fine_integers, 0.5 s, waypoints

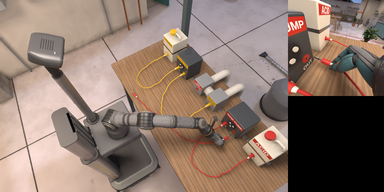R 572 -392 916, 58 -8 -81, -13 -99 0, 0, tips 13 28 105, 14 43 105, 6 37 53. Base. Camera 91 -540 2106, 17 48 -86, 87 -48 -10
57176,-39234,91566,29460,-1859,9482,0,1313,2767,10524,1397,4306,10539,564,3727,5287,0,0,0

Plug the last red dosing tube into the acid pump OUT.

57975,-39216,91172,29490,-1766,9502,0,1313,3767,10324,1498,3707,10339,563,3744,5482,2,-37,0
